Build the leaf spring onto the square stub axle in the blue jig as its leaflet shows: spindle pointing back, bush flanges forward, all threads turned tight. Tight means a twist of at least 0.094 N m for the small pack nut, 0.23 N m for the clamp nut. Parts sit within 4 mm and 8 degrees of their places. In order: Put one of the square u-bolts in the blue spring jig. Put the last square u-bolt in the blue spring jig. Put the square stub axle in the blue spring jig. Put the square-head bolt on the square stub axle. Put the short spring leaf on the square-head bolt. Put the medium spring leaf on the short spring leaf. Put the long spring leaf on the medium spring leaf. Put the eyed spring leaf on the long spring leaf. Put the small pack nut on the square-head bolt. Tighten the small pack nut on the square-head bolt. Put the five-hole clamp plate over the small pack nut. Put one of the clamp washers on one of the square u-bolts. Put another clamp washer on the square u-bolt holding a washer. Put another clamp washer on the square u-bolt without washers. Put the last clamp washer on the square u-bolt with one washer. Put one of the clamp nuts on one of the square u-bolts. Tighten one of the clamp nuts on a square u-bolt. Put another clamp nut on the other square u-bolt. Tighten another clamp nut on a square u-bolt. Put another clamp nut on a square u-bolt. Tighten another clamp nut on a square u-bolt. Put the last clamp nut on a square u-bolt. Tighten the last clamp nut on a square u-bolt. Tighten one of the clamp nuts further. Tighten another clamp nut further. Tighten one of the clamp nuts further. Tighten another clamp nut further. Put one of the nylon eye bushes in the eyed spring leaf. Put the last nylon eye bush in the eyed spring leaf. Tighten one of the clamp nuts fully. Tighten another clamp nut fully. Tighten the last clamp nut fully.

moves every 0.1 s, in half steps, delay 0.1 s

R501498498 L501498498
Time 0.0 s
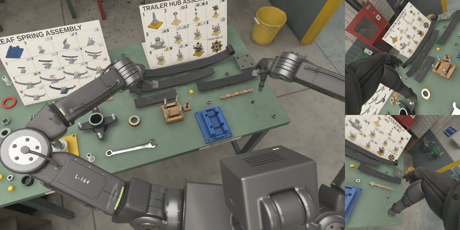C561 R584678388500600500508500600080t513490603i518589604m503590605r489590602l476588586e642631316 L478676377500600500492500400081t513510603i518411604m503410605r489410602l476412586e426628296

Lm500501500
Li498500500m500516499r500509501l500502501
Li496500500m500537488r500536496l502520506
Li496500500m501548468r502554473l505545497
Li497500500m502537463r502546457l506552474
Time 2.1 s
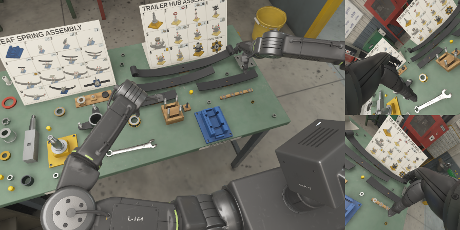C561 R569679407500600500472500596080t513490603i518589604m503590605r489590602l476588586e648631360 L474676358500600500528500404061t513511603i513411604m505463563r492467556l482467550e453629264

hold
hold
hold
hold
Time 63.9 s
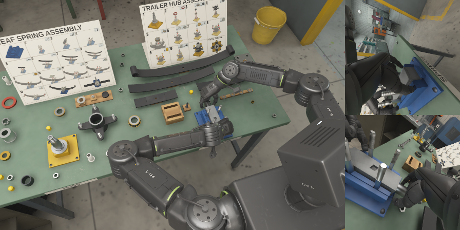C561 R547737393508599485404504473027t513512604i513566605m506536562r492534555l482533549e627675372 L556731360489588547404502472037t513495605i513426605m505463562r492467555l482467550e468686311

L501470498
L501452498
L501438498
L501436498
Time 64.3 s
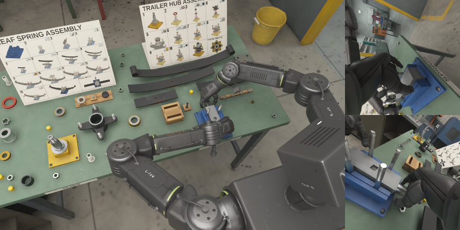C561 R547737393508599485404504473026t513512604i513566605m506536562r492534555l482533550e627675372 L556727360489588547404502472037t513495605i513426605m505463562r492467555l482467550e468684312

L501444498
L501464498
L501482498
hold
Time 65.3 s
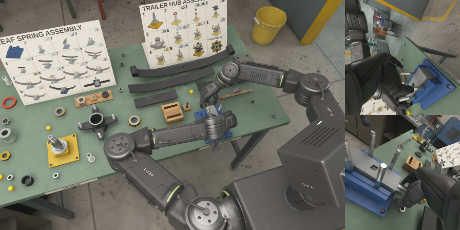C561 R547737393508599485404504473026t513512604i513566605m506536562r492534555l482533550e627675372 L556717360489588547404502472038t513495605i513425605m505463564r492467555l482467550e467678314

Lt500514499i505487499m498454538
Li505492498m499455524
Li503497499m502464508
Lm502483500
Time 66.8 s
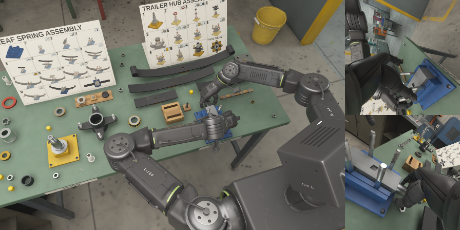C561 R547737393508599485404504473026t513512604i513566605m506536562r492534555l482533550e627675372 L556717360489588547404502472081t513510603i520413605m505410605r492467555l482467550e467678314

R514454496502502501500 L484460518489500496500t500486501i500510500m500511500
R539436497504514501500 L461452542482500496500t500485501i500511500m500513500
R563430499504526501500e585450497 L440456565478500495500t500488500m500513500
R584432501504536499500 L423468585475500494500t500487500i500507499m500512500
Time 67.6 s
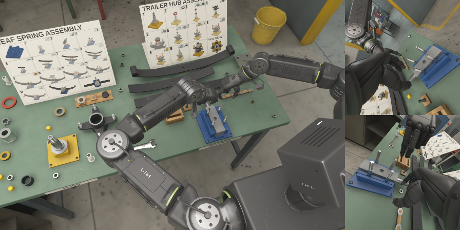C561 R567718394504599489400504502026t513512604i513566605m506536562r492534555l482533550e651662368 L537709382494597524404501472033t513481605i520435605m505436605r492467555l482467550e465668313

R601444498504544499500 L430560576473500493500t500498500i500505500m500505500
R601444498504544499500 L450584553475498494500t500498500m500502500e544538539
R601444498504544499500 L469594530477498495500t501486496i499507498m500507498r500499498l500500499e542540532
R601444500507544498500 L486582512484498497500t500498500i500501500m500501500r499500500l500501500
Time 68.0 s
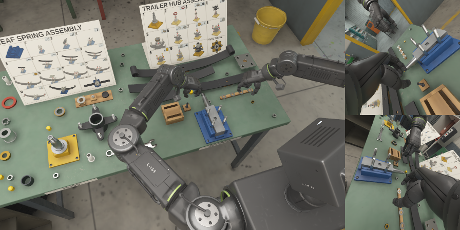C561 R583710394501600492403503525026t513512604i513566605m506536562r492534555l482533550e670656358 L526717394499600509404501471024t513478605i520441605m505442605r492467555l482467550e471673319

R601446498507544498500 L495564503490500499500t501490497i500506499m500505499r500500499l500500499
R601446498507544498500 L501540498t499507502i501498501m500498501r500500501l500500501
R599446500506544500500 L501522496497500501500
R594446500507542498500
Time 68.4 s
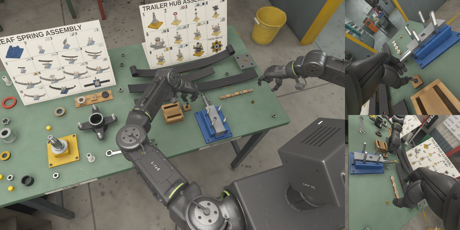C561 R603699394500600497415501553026t513512604i513566605m506536562r492534555l482533550e684655345 L524730395501600500404501471015t513472604i520445605m505445605r492466555l482467550e476678322

R588450500505540497500
R573458500505534497500
R557468499503526499500
R534480498
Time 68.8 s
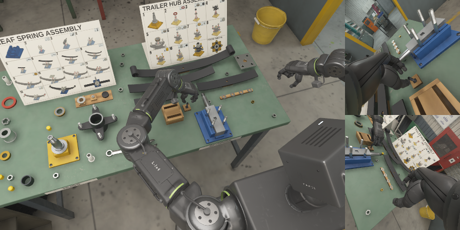C561 R617691394500600500430499571026t513512604i513566605m506536562r492534555l482533550e692657333 L524731395500600500404500471022t512478605i520443605m505443605r492466555l482467550e476679322

hold
R504496499501502498500
hold
R499498497
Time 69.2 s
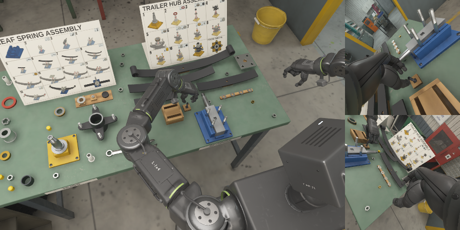C561 R621689395500600501433500574026t513512604i513566605m506536562r492534555l482533550e694658330 L524731395500600500404500471022t512478605i520443605m505443605r492466555l482467550e476679322

hold
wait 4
L497510495
L495522494
L495528494
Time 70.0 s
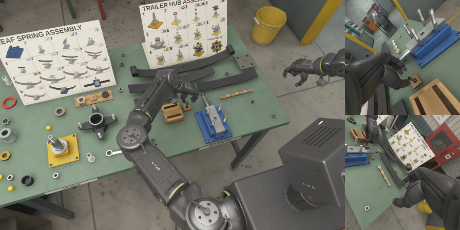C561 R621689395500600501433500574026t513512604i513566605m506536562r492534555l482533550e694658330 L524731395500600500404500471022t512478605i520443605m505443605r492466555l482467550e476679322

L497526497
L497516497
hold
hold
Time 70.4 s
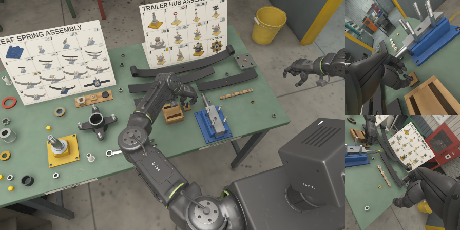C561 R621689395500600501433500574026t513512604i513566605m506536562r492534555l482533550e694658330 L524736395500600500404500471022t512478605i520443605m505443605r492466555l482467550e476681322

Lt500495500i500503500m500502500
Lt500493500i500505500m500504500
Li500505500m500504500
Lt500494500i500505500m500505500
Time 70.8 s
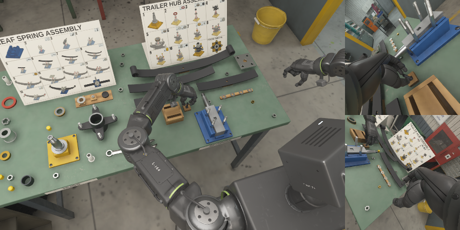C561 R621689394500600501433500574026t513512604i513566605m506536562r492534555l482533550e694658330 L524736395500600500404500471015t512473605i520447605m505446605r492466555l482467550e476681321

Lt500494500i500505500m500505500
Lt500494500i500505500
Lt500494500i500506500m500505500
Li500506500m500505500
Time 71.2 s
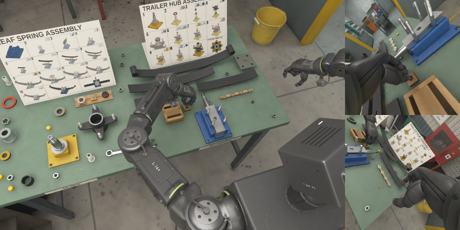C561 R621689394500600501433500574026t513512604i513566605m506536562r492534555l482533550e694658330 L524736395500600500404500471003t512467605i520452606m505451605r492466555l482467550e476681321

Lt500499499i500506499m500505500
Lt501494498i499502499m500501499l500500499
Lr500500499l500500498
Lr500500498
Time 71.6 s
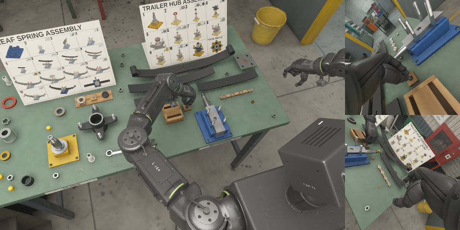C561 R621689395500600501433500574026t513512604i513566605m506536562r492534555l482533550e694658330 L524736395500600500404500471000t512466605i520456606m505453606r492466555l482467550e476681321

hold
L501494498
L499486497
L499482497
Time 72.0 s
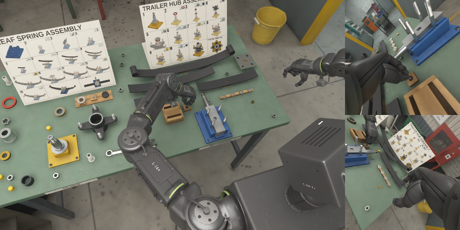C561 R621689394500600501433500574026t513512604i513566605m506536562r492534555l482533550e694658330 L524736395500600500404500471000t512465605i520454606m505451605r492466553l482467548e476681322

L499482497
L499486497
L499490497
hold
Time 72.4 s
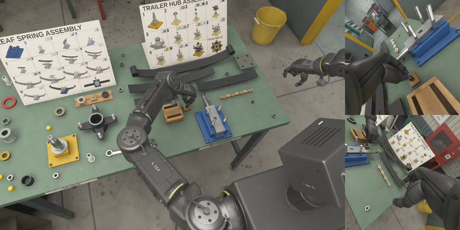C561 R621689394500600501433500574026t513512604i513566605m506536562r492534555l482533550e694658330 L524733395500600500404500471000t512464605i520454606m505452605r492466553l482467548e476680321

hold
hold
L499474497499500496500
L499448497496500492500
L499414497493500487500e494464505
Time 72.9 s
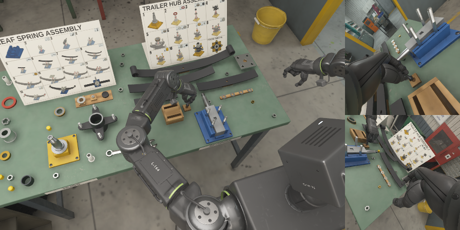C561 R621689395500600501433500574026t513512604i513566605m506536562r492534555l482533550e694658330 L524730395501600500404501471000t512464605i520454606m505452605r492466553l482467548e476680321

L504392495492500485500e494456506
L518380483491500482500e492454506
L537386468489502482500
L562414448489502482500
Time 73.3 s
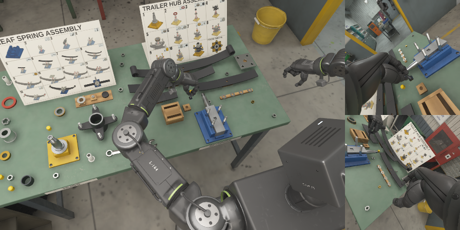C561 R621689395500600501433500574026t513512604i513566605m506536562r492534555l482533550e694658330 L526712393510599495405508470000t512464605i520454606m505452605r492466553l482467548e474673322

L582448434490500480500
L593492424488500479500
L592528426488500479500e493532487
L573562441487502481500
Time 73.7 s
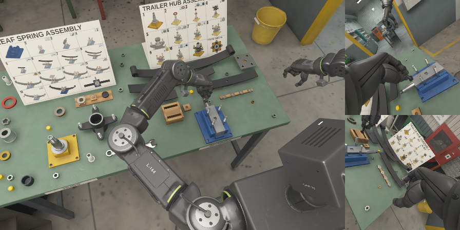C561 R621689394500600501433500574026t513512604i513566605m506536562r492534555l482533550e694658330 L540704382521597488406517470000t512464605i520454606m505452605r492466553l482467548e471672319

L551582457489502482500
L527578475492500485500
L512560487
L502538494497500495500
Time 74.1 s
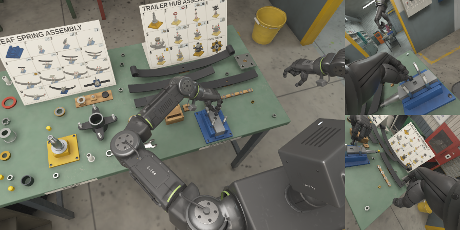C561 R621689395500600501433500574026t513512604i513566605m506536562r492534555l482533550e694658330 L549717375530594482408524469000t512464605i520454606m505452605r492466553l482467548e472680318

L501520496
L499510497
hold
hold
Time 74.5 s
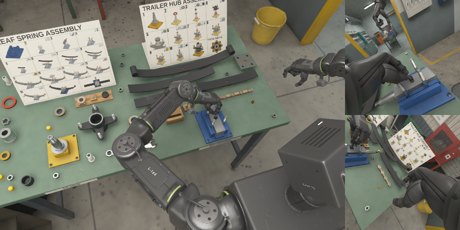C561 R621689394500600501433500574026t513512604i513566605m506536562r492534555l482533550e694658330 L549721375531593481408525469000t512464605i520454606m505452605r492466553l482467548e472684317

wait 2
L497502497504500495500
L495506496505500491500
L495510496
L497508497
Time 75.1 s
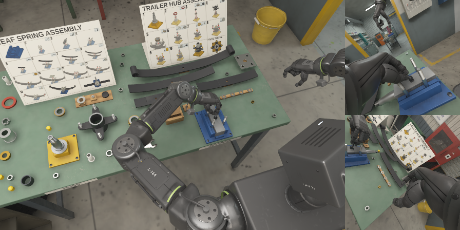C561 R621689395500600501433500574026t513512604i513566605m506536562r492534555l482533550e694658330 L549721375533593482409526469000t512464605i520454606m505452605r492466553l482467548e472685316

L496504499
L494502500502502501500
L499500497505502510500
L504498495510500520500
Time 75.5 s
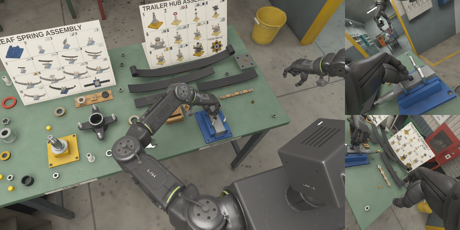C561 R621689395500600501433500574026t513512604i513566605m506536562r492534555l482533550e694658330 L549723375535592483409529470000t512464605i520454606m505452605r492466553l482467548e472686315

L511496491516500530500e496458513
L514498490517500533500e496452513
L516498488518500535500
L516500488517500533500
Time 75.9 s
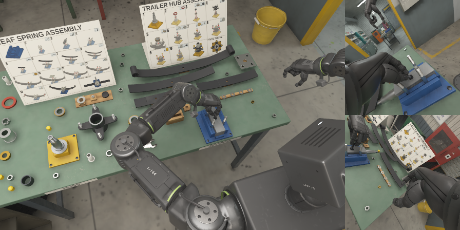C561 R621689394500600501433500574026t513512604i513566605m506536562r492534555l482533550e694658330 L550723375520597491406517472000t512464605i520454606m505452605r492466553l482467548e471681317

L511498493514500523500
L504498495
hold
hold
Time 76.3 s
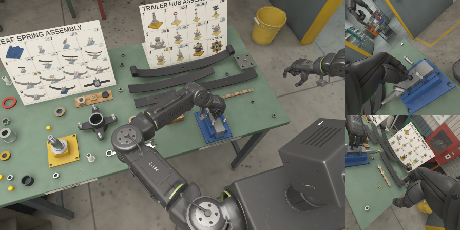C561 R621689395500600501433500574026t513512604i513566605m506536562r492534555l482533550e694658330 L551723374506600499404505473000t512464605i520454606m505452605r492466553l482467548e472675320

hold
hold
hold
Lr500500499l500499499
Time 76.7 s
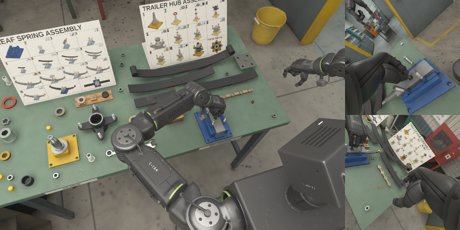C561 R621689395500600501433500574026t513512604i513566605m506536562r492534555l482533550e694658330 L551723374505600499404505473000t512464605i520454606m505452605r492466553l482467548e472675320

Lt500500499i500500499m500500499
Lt500506500i500495500m500496500r500500501l501500501
Lt500511500i501492500m500494500l501501502
Lt500511500i500492500m500494500
Lt500507500r500500502
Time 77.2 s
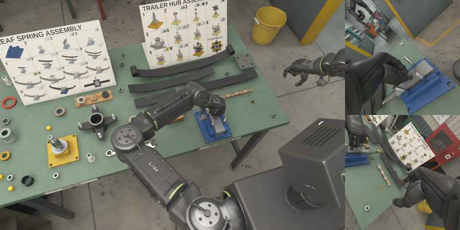C561 R621689395500600501433500574026t513512604i513566605m506536562r492534555l482533550e694658330 L551723374505600499404505473007t512469605i520450605m505448605r492466554l482467549e472675320

Li499498500m500499500l500500501
hold
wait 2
L499486497
L501472498
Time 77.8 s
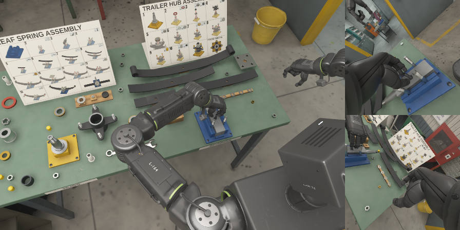C561 R621689395500600501433500574026t513512604i513566605m506536562r492534555l482533550e694658330 L551723374505600499404505473018t512476605i520445605m505445605r492466556l482467550e472675320

L501460498
L499460496
L499470496
hold
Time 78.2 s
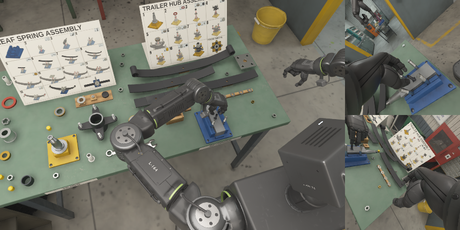C561 R621689395500600501433500574026t513512604i513566605m506536562r492534555l482533550e694658330 L551718374505600499404505473018t512476605i520445605m505445605r492466556l482467550e472672320

L499494497
hold
hold
Lt500501500i500498500
Lt500508501i499490502m500506497
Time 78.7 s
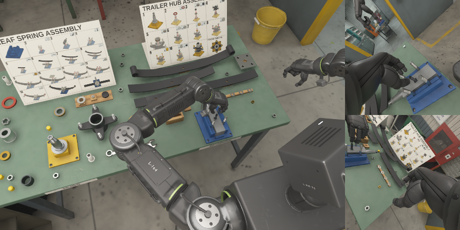C561 R621689395500600501433500574026t513512604i513566605m506536562r492534555l482533550e694658330 L551716374505600499404505473018t512476605i520445605m505445605r492466556l482467550e472671320

Lt500520502i497478502m499517480
Lt500529500i495471499m500519465
Lt500528497i495476496m500511466
Li495486496m501501478
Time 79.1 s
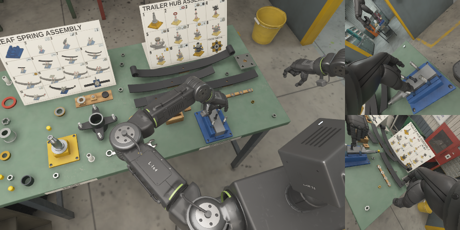C561 R621689395500600501433500574026t513512604i513566605m506536562r492534555l482533550e694658330 L551716374505600499404505473043t512498606i516420607m504464579r492466556l482467550e472671320

Lm501499490
Lt500503499
Lm500500497
L487496502498494499500t500490502i500505502
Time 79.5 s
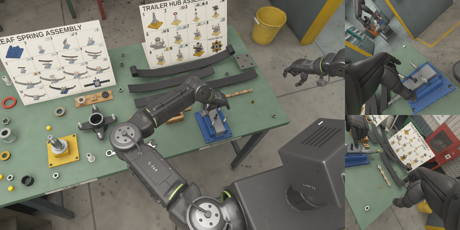C561 R621689395500600501433500574026t513512604i513566605m506536562r492534555l482533550e694658330 L551716374505600499404505473061t512511603i512411604m505463564r492466556l482467550e472671320

L466488508498484499500t500484502i500511502m500500499
L441486515498472499500t500484501i500511501
L419488518499462497500i500511500
L405492522497456497500t501500500i500501500e458484453
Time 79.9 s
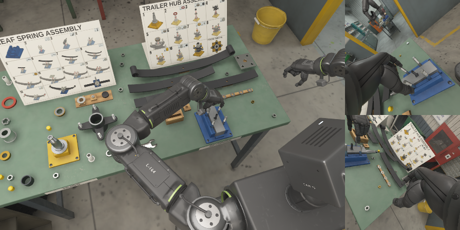C561 R621689395500600501433500574026t513512604i513566605m506536562r492534555l482533550e694658330 L545714376506600498408505462040t512495605i513422606m505463562r492466556l482467550e469671318

L398496524497454497500t500497500i500505500m500500499r500500498l500500498
L399498527497454497500t500499500m500500501r499500500l500500499
L399500527498454499500t500495500i500504500m500500499r500500499
L399500527498452499500m500500499r500500499l500500499
